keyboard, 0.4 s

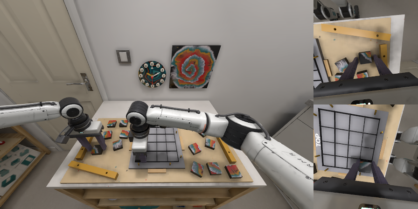R -59 481 241, 0 100 0, 0 0 -100, 45. L -300 493 281, 0 100 0, -100 0 -7, 62. Base. Head 0 38. Camera 1368, 0 61 79, 100 0 0

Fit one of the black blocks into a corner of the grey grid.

R> f1 z10 L> x23
